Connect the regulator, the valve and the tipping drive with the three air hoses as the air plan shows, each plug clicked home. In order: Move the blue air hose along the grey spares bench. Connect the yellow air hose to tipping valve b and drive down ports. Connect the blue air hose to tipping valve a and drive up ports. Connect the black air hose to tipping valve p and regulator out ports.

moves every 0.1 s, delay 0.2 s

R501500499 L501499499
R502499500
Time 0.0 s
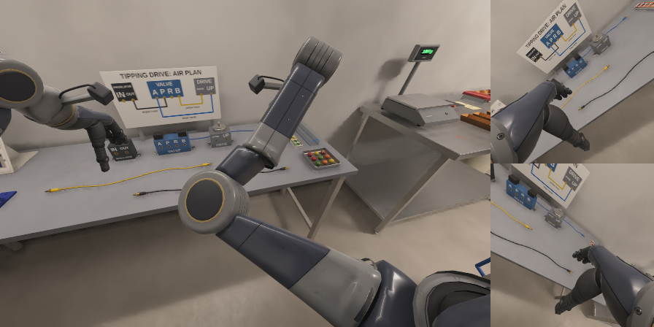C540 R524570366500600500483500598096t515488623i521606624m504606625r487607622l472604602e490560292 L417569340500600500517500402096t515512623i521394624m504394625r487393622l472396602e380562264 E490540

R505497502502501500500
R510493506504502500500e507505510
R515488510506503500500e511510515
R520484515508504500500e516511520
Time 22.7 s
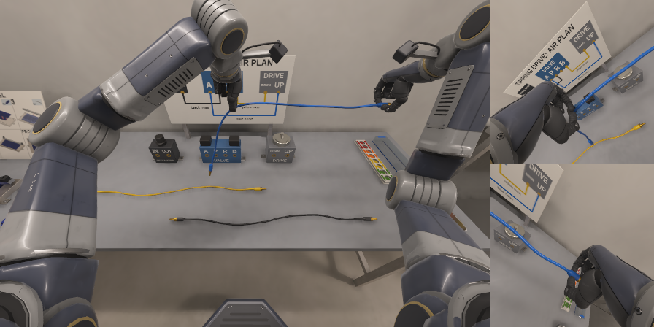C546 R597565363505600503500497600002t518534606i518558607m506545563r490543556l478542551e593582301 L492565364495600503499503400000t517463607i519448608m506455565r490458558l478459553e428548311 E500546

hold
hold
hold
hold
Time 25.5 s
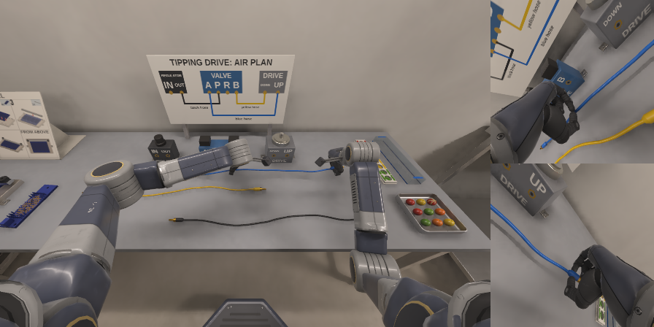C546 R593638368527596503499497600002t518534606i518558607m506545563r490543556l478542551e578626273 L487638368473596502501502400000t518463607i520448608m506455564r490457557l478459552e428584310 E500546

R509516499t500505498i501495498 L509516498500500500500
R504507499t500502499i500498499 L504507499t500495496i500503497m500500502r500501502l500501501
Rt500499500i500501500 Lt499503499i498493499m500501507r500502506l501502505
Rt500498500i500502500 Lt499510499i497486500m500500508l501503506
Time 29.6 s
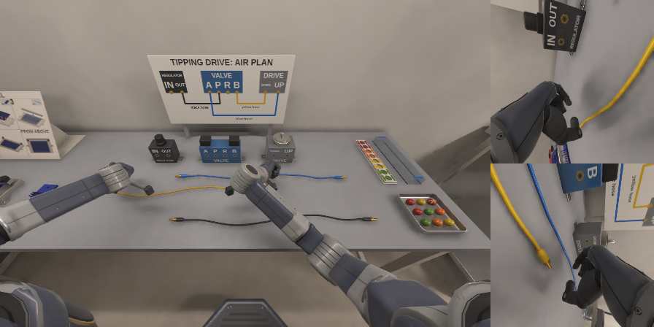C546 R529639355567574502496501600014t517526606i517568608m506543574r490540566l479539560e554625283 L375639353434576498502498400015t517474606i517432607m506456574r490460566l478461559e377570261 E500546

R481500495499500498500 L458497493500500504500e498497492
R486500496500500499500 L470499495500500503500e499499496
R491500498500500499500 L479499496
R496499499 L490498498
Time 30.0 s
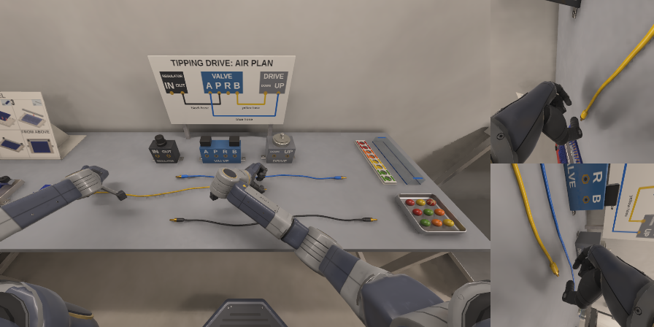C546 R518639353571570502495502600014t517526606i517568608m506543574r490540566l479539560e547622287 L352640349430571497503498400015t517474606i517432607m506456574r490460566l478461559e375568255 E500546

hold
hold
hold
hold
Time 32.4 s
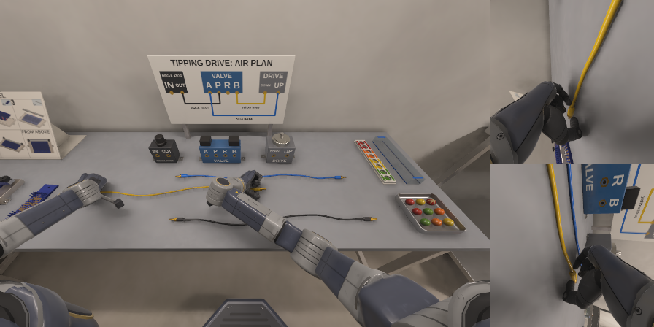C546 R515650354572570501498501600013t517527606i517567607m506543574r490540566l479539560e544623286 L346650350428569498502499400015t517474606i517432607m506456574r490460566l478461559e376577255 E500546

Li500504500
Rt501502500i501495500 Li500504501
Rt501502500i501495500 Lt500498501i500504501
Lt501497500i501504500
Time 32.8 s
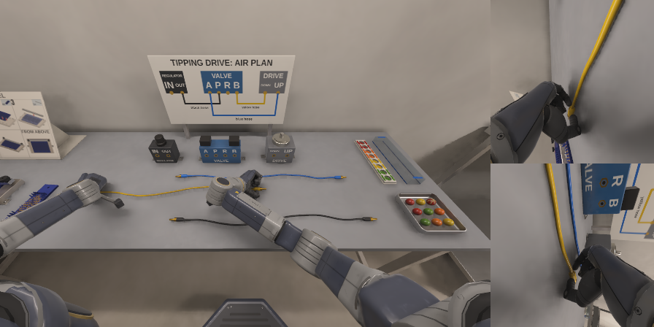C546 R515649354572570501498500600008t517531606i518564608m506543574r490540566l479539560e544623286 L346650350428569498502499400009t517469606i518435607m506456574r490460566l478461559e376577255 E500546

Rt501502500i501495500 Li501505500
Rt500503500 Lt501497500i501505500
Ri500496500
Rt501498500i500498500 Lt500498500i500504500
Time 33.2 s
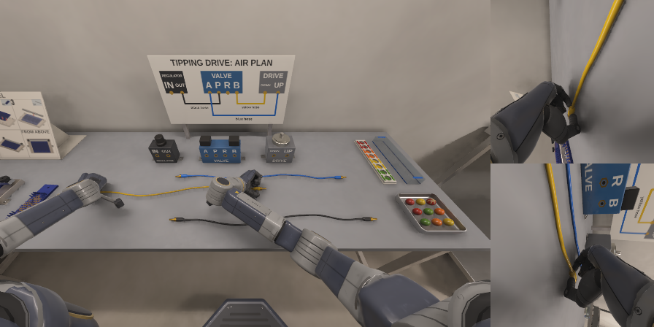C546 R515649354572570501498500600005t517533606i518562607m506543574r490540566l479539560e544623286 L346649350428569498502499400005t517467606i518438607m506456574r490460566l478461559e376576255 E500546

Rt501500499i500498499m500500499l500500499 Lt500501499i500501499
Rt502503498i501495498m500500497r500500497l500500497 Lt501498498i501504498m500500499r500500498l501499499
Rt501507497i501493497 Lt501495497i501506497m500500497r500500497l501499497
Rm500500497r500500497 Li501507498
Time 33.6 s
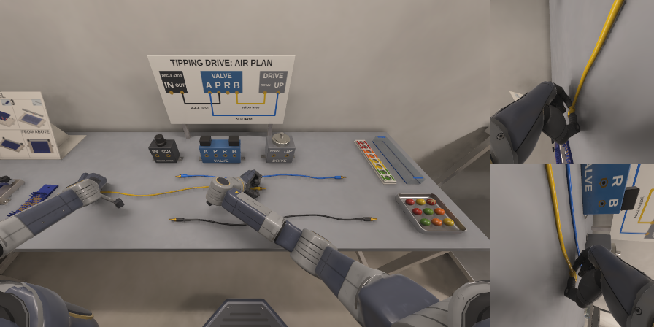C546 R515649354572570501498500600004t517533606i518560607m506543574r490540566l479539560e544623286 L346649350428569498502499400003t517466606i518439608m506456574r490460566l478461559e376576255 E500546

Ri501493498m500500497r500500497l501501498 Lt501495498i501507498m500500497r500500497
Rm500500497l501501498 Lm500500497r500500497l501500498
Rm500500497r500500497l501501498 Lt501494498m500500497l501500498
Rm500500497r500500497l500500498 Li501507497m500500497r500500497l500500498
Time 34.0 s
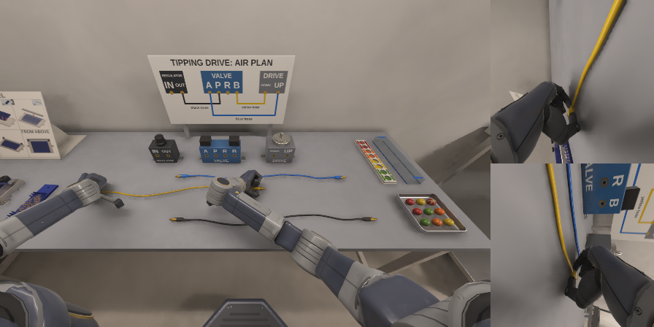C546 R515650354572570501498501600002t517534605i518560606m506543570r490540562l479539557e544623286 L346649350428569498502499400002t517465605i518440607m507456571r490460563l479460557e376576255 E500546

Lm500500497l500500498
Rt502508496i502491496m500500497r499501497l500500498 Lt501492496i502509496m500500497r500499497l500500498
Rt502514493i503486493m500501498 Lt502487493i503514493m500500497l500499498e501510497
Rt502516491i503483491m500501498l500501498 L501503498t502484491i503517491r500499498e504525491
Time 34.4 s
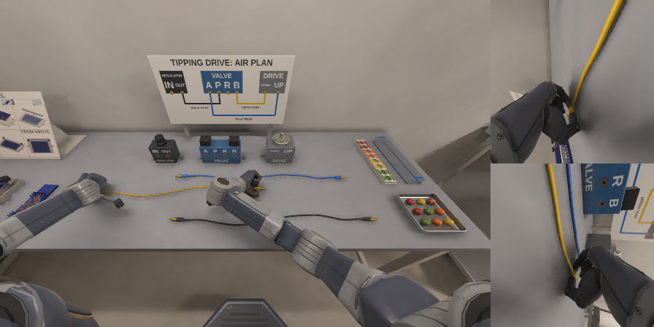C546 R515649354572570501498501600002t517535605i518560607m506543566r491540559l479540554e544623286 L346649350428569498502499400002t517465606i518440607m507456566r490460560l479460554e376576255 E500546

Rt502517491m500501498r500501499 Lm500499498r500499498l500499499e506532488
Lt502484491l500499499e509535489
Rr500501499l500501499 Li501517490r500499499l500499499e511535490
Ri502483490r500501499 Lr500499499e513534493
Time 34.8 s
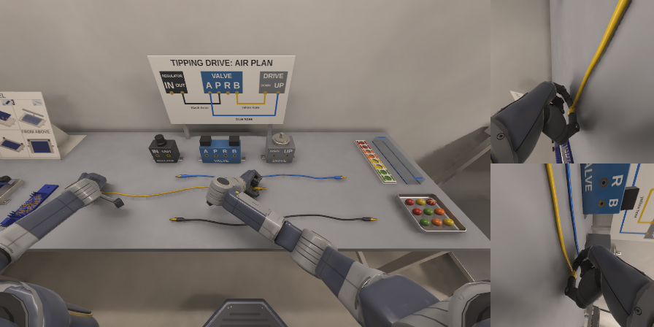C546 R515649354572570501498500600002t517535606i519559607m506545564r490541557l478541552e544623286 L346649350428569498502499400002t517465605i520440608m507455564r490459557l478459552e377584252 E500546

Le515533494
Le517533496
Le519532498
Le520530500
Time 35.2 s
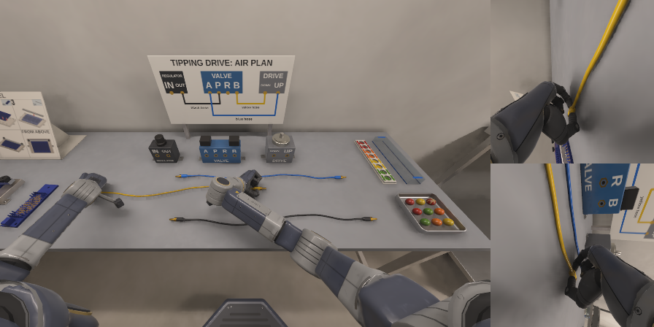C546 R515649354571570501498500600002t517535606i519560607m506545563r490542556l478542551e544623286 L346649350428569498502499400002t517465606i520441608m507455563r490458556l478458551e382598248 E500546

Le521528502
Le522526504
Le523525506
Le523523507
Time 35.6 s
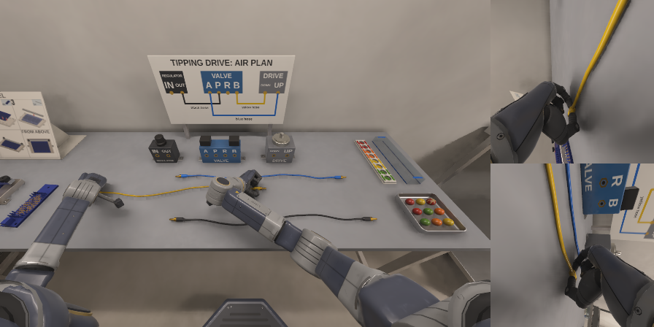C546 R515649354572570501498500600002t517535606i519560607m506545563r490542556l478542551e544623286 L346649350428569498502499400002t517465606i520441608m507455563r490458556l478458551e390610248 E500546

Le523520508
Lt504483490r499499499e523518509
Le523516510
Le523515511
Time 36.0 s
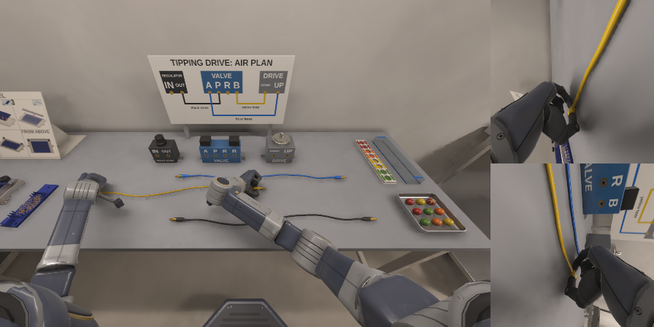C546 R515649354572570501498500600002t517535606i519560607m506545563r490542556l478542551e544623286 L346649350428569498502499400002t517465606i520441608m507455563r490458556l478458551e399620250 E500546

Le522513512
Le521511512
Le520509512
Le519507512
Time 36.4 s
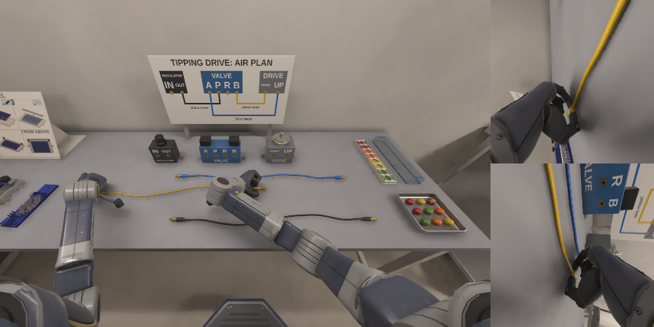C546 R515649354572570501498500600002t517535606i519560607m506545563r490542556l478542551e544623286 L346649350428569498502499400002t518465606i520441608m507455563r489457556l478458551e409626254 E500546

Le519506512
Le518505512
R501499497498500499500 L501498497e513504509
R499489496498500498500 L502488495499500501500
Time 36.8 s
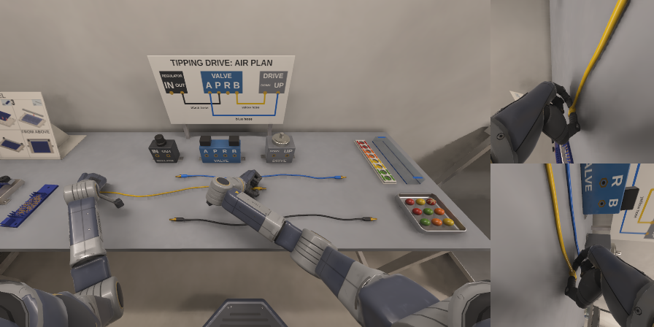C546 R515649354572570501498500600002t517535606i519560607m506545563r490542556l478542551e544623286 L346649350428569498502499400002t518465606i520441608m507455563r489457556l478458551e417629259 E500546

R498477497500500497500e498492509 L503475493499500504500
R498468496501500496500t503513493i502487492m500501499r500501499 L504464491500500505500t502487493i501513492m500500499
R499467493500499496500t502508496i500491495l500500499 L505460483500501505500t501492496i500509495l500500499
R497467491500498496500t502507496i499492495 L505459471500502506500t501493496i500508495
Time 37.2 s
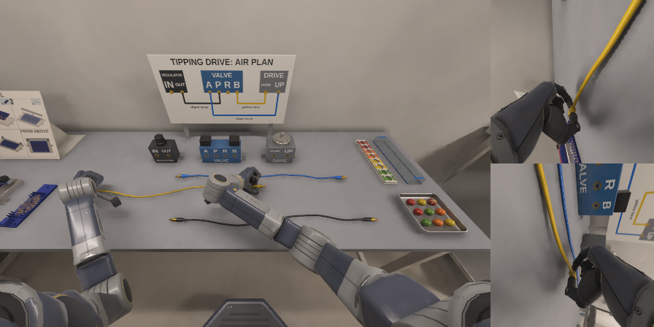C546 R515643352574567501498501600002t517535606i520559608m506545563r490542556l478542551e544621287 L347642347426567497502498400002t518465606i520441608m507455563r489457556l478458551e421630260 E500546

R498470488500497495500t502506497i497492495 L504467457500504506500t501491495i502509495
R499474483501496494500 L502477445501506505500t501489494i502510494l501500500
R500480480501494495500e500505494 L504484439501508504500t501487493i502512493
R501486479501492495500e501512486 L508487439500510504500t501486492i503513492
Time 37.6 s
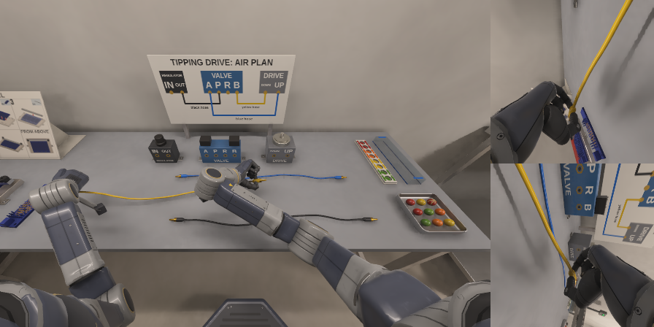C546 R513629349578562504494502600003t518534606i519559607m506546562r490543555l478542550e543618290 L348627333421561501497498400003t519466606i518441607m507455562r489457555l478458550e423633255 E500546

R504490483501489496500e505515483 L520490456500512504500t501484491i503515491
R506492492501486497500e510516481 L536492480501515503500t501482490i503516490
R508493500501484497500e514514482 L547494503501517502500
R509494504501484498500 L553495518501518501500t501482489i503517489
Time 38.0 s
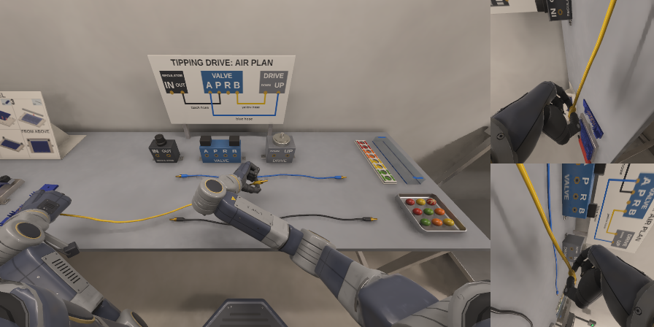C546 R514623342580557517479500598003t519534606i519558607m506546562r490543555l478542550e544623286 L354622313418556515481499402003t519466606i519441607m507455562r489457555l478458550e435637244 E500546

R509495507501484499500 L555496525501519500500
R508496508501483499500 L555497526501519500500t502484491i502516490
R508496509501483499500 L555497526501518501500t502482490i504517490
R509496511502483499500 L556496526501518501500t501487493i503513493
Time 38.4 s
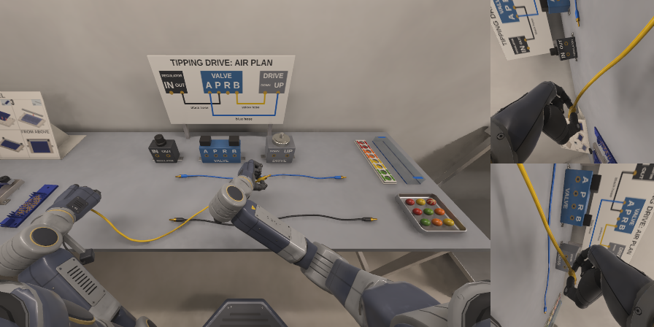C546 R517621345575555537456500590003t519534606i519558607m506546562r490543555l478542550e551628279 L377620322425554538455500411003t519465607i518441608m507455562r489457555l478458550e443638241 E500546

R510497512502483499500t500509495l501500501 L556496526501518500500t500490494i502510494
R510498512501483500500t500511494i501490495r499500501 L554496526502518500500t500490495i501509495
R510499512500484500500t501513493i502489494 L554497526502518500500i498509494
R510499513500484500500t501515492i503487492 L554498526501518501500t501491496i500508495
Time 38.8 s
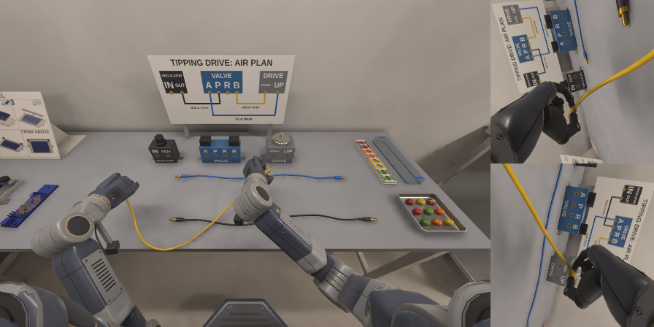C546 R520619351564552556435500576003t519534606i519558607m506546562r490543555l478542550e559632271 L401618334437552557433500426002t518465606i521442608m507455562r489457555l478458550e446639239 E500546

R510500513499484500500t501517491i503485491 L554499526500518500500
R510502513499484501500t502518489i504484489 L555501526499517500500t501489494i501510494
R510503513499484501500 L555503526498516499500t501490495i502509495
R510504513498485501500 L555505525497516499500t501488494i502511494e477496521
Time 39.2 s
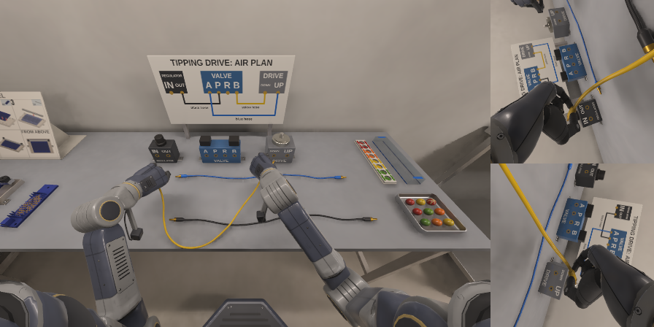C546 R523619358549553569418500558003t518534606i519559608m506546562r489543556l478542551e564634265 L425618347454551572416500446002t518466607i518441608m507455562r489457555l478458550e443638241 E500546

R510504513498486501500 L553507524497515499500t502487493i503512493
R509505513497486501500 L551508523496513499500t502485491i503514491
R509506512497486501500 L550509521496513498500t502483490i503516490
R509507512497487501500 L549508521496513498500t502482489i500517488
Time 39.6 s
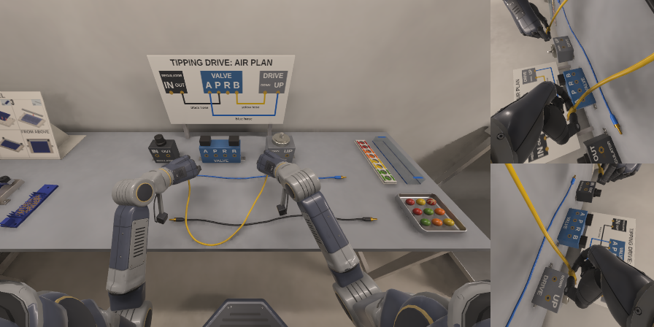C546 R527621364532556577408501538003t519534606i518559607m506546562r489543556l478542551e569633263 L450621358472556578406499467002t518465607i521442608m507455562r489457555l478458550e434637250 E500546

R509508512496487501500 L548509521496512499500
R508508512496487501500t500514492i502488493r500500499l500500499 L547509521496512499500
R508508512496488501500t500511494i502490494 L543508519497511498500
R508508511496488501500t499508496i501493496e517487514 L536506517497510498500
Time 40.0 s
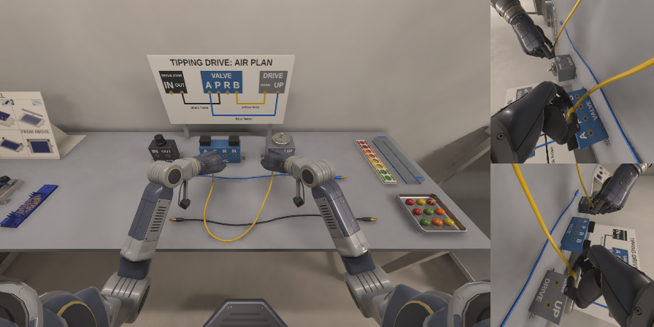C546 R530625370516560578402501519003t519534606i518559607m506546562r489543556l478542551e576630267 L472625368487561578401498484002t518465607i519441608m507455562r489457555l478458550e429632264 E500546

R507507509496489501500 L528504512498508499500
R505505507497492501500 L520502508499505499500
R503502504499495501500 L511501504499503499500
L503500501t502486492i502513492
